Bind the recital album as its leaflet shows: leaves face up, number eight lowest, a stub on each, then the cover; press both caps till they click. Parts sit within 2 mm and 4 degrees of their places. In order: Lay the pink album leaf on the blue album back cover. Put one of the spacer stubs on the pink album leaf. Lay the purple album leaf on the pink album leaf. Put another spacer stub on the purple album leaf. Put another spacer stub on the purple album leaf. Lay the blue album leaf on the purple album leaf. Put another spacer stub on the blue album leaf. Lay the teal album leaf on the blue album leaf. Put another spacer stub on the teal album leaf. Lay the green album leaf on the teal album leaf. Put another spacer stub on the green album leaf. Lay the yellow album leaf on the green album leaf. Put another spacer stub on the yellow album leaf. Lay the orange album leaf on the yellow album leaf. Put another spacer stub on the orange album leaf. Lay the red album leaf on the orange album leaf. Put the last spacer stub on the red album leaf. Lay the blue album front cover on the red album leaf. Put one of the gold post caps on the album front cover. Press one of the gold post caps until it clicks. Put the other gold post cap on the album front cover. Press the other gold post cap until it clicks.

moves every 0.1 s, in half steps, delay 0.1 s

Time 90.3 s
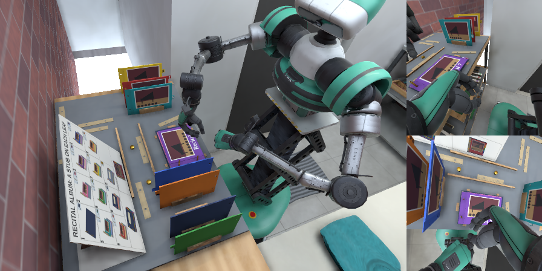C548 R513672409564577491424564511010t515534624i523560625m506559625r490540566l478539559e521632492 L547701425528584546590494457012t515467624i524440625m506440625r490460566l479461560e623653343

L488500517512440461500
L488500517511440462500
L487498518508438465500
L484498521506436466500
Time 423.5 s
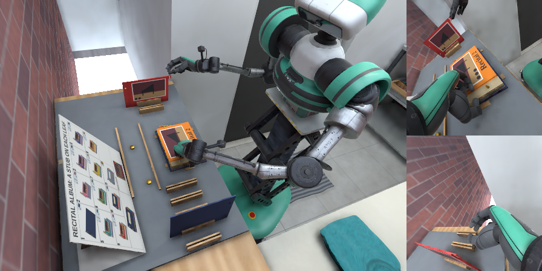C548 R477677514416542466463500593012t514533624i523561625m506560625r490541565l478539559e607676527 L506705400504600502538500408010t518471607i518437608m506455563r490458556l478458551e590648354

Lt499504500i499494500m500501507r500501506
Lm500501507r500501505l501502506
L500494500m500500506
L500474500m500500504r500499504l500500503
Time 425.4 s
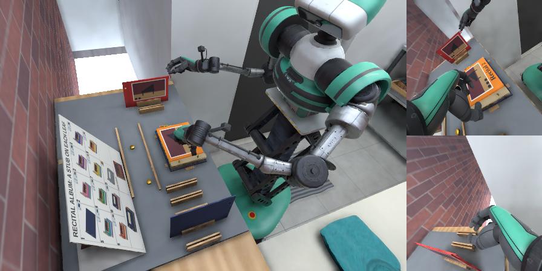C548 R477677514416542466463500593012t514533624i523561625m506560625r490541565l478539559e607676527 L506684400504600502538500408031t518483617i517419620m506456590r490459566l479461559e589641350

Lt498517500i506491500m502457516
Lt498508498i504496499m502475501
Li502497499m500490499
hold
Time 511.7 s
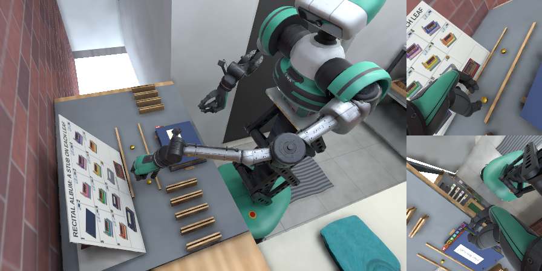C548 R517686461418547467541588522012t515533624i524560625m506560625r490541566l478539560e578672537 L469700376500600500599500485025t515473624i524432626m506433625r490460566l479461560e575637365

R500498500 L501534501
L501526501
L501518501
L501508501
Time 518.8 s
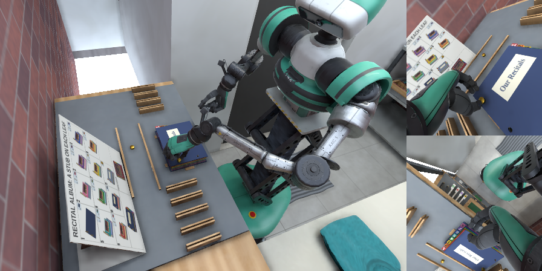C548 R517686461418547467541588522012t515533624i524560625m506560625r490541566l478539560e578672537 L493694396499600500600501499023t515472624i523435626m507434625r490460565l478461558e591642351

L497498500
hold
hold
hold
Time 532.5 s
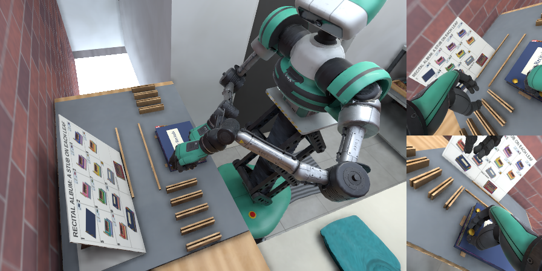C548 R514697403500600500407500463015t515529625i524559625m507559626r490542556l478541552e552670494 L503669367500600500600500498022t515472624i523435626m507434625r490460566l478461560e605630336

Rt500499499r500499504l501497503
Rt500501499m500503499r500497504l500499505
R500498500r500499505
R499488499t500501500r500500504l501499503
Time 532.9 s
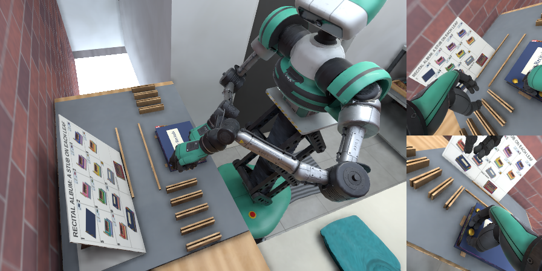C548 R514697403500600500407500463023t515527624i524564625m507566626r490541560l479539555e552670494 L503669367500600500600500498022t515472624i523435626m507434625r490460566l478461560e605630336

R496472498r500501503l501499503
R486470497r500500502l500500502
R470486495r500500502
R470498495
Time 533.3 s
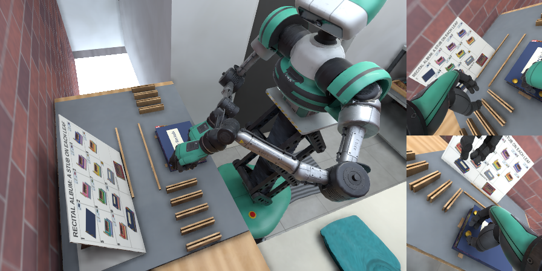C548 R513693403500600500407500463022t515528624i524565625m507565625r491540565l479539559e551669493 L503669367500600500600500498022t515472624i523435626m507434625r490460566l478461560e605630336

hold
hold
hold
R500498500
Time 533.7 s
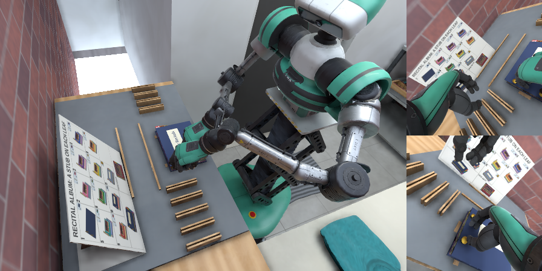C548 R509693402500600500407500463022t515528624i524565625m507565625r491540566l478539559e549668492 L503669367500600500600500498022t515472624i523435626m507434625r490460566l478461560e605630336

hold
hold
hold
R500504500
R500510500e498500504
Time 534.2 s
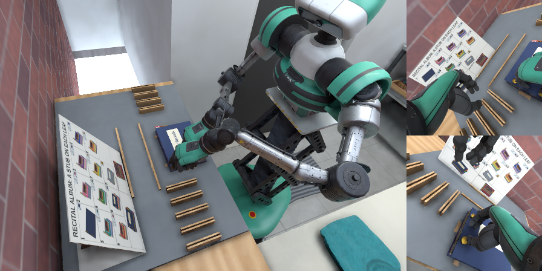C548 R509693402500600500407500463022t515528624i524565625m507565625r491540566l478539559e549668492 L503669367500600500600500498022t515472624i523435626m507434625r490460566l478461560e605630336

R501512501
R500512500
R501516501
R500518503
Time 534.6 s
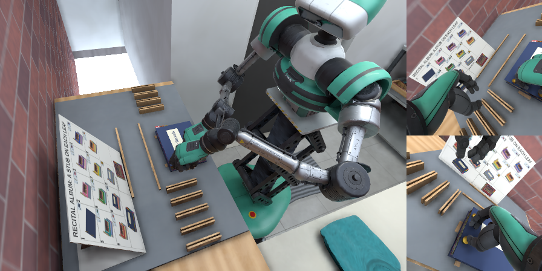C548 R509695402500600499407500463021t514529624i524565625m507565625r491540566l478539559e549668492 L503668368500600500600500498022t515472624i523435626m507434625r490460566l478461560e605630336

R500518503
R499518501t501499501
hold
Rt502499501
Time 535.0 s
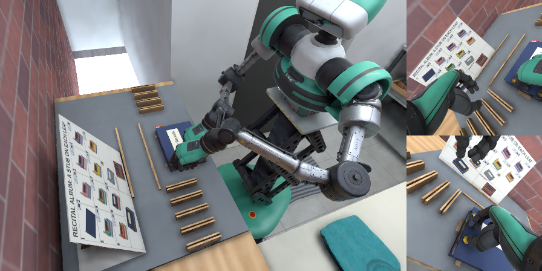C548 R509695402500600499407500463021t514529624i524565625m507565625r491540566l478539559e549668492 L503668368500600500600500498022t515472624i523435626m507434625r490460566l478461560e605630336

Rt502499501
hold
R500514503
R499492501t503498501
R500466500
R500444497499500501500t501499500
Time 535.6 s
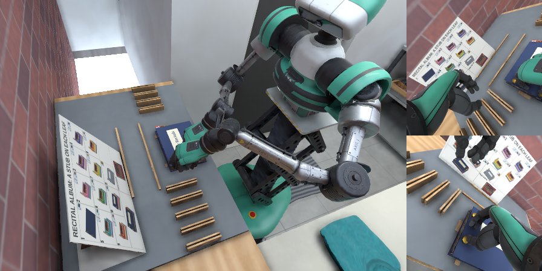C548 R509694402501600500407501463022t516528625i524565625m507565625r491540566l478539559e549668492 L503669368500600500600500498022t515472624i523435626m507434625r490460566l478461560e605630336

R504446499t499500499
R504466499
R500486500
Rt499500500
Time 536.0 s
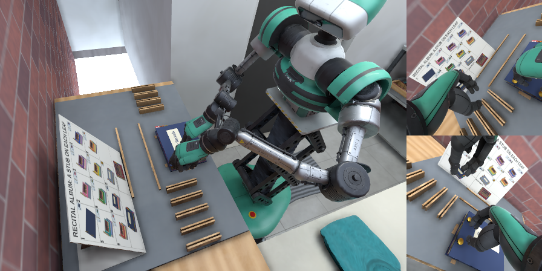C548 R509685401500600499407500463022t516528624i524565625m507565625r491540566l478539559e547666490 L503668368500600500600500498022t515472624i523435626m507434625r490460566l478461560e605630336

hold
hold
hold
R512500519501498504500
R520500541503498509500
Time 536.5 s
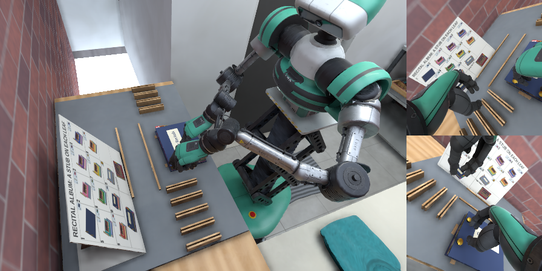C548 R509685402500600499407500463022t515528624i524565625m507565625r491540566l478539559e547666490 L503669367500600500600500498022t515472624i523435626m507434625r490460566l478461560e605630336

R507496571503500506500e503510567
R484492593504502502500e497502583
R461482601503502497500
R448472599503502494500
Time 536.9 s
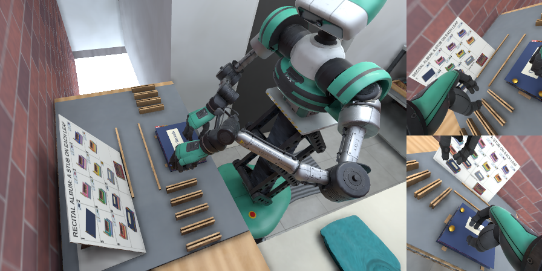C548 R510684416496600501407497463022t515528624i524565625m507565625r491540566l478539559e548668503 L503669367500600500600500498022t515472624i523435626m507434625r490460566l478461560e605630336

R443466596502500493500
R443460594502500493500
R444454592500502494500
R447450592500502494500
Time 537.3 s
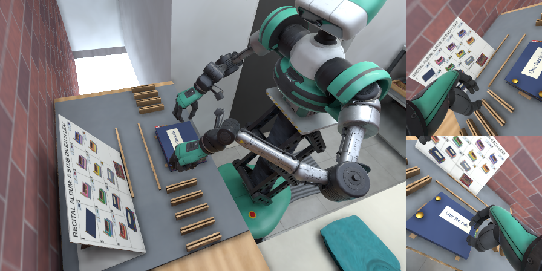C548 R498678437500600502407501463022t515528624i524565625m507565625r491540566l478539559e546664519 L503669367500600500600500498022t515472624i523435626m507434625r490460566l478461560e605630336

R454446591e494468561
R460442591499500499500
R471440588497500500500
R483440583497498503500
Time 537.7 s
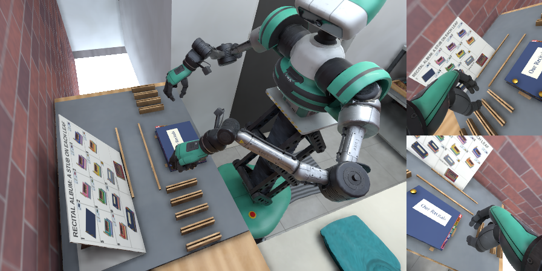C548 R488666457503600501407503464022t515528624i524565625m507565625r491540566l478539559e544657531 L503669367500600500600500498022t515472624i523435626m507434625r490460566l478461560e606630336

R493450565498498504500
R498466544
R501482521
R500492506500500500500
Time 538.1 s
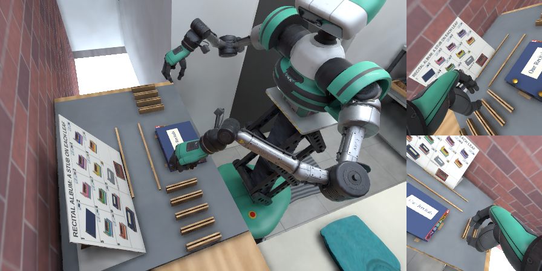C548 R485656472501600499407500463022t515528624i524565625m507565625r491540566l478539559e547652541 L503669368500600500600500498022t515472624i523435626m507434625r490460566l478461560e606630336

hold
hold
hold
hold
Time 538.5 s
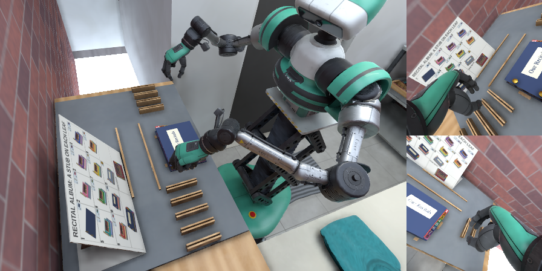C548 R485655472501600499407500463022t515528624i524565625m507565625r491540566l478539559e547652541 L503669367500600500600500498022t515472624i523435626m507434625r490460566l478461560e605630336

hold
hold
hold
hold
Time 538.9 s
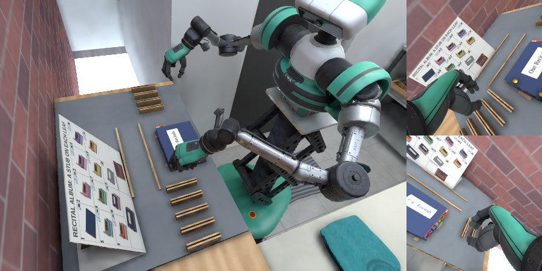C548 R485655472501600499407500463022t515528624i524565625m507565625r491540566l478539559e547652541 L503669367500600500600500498022t515472624i523435626m507434625r490460566l478461560e605630336

hold
hold
hold
hold
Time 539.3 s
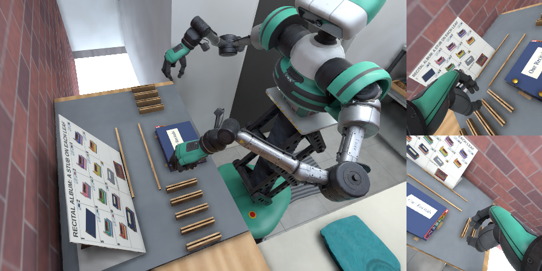C548 R485655472501600499407500463022t515528624i524565625m507565625r491540566l478539559e547652541 L503669367500600500600500498022t515472624i523435626m507434625r490460566l478461560e605630336

done
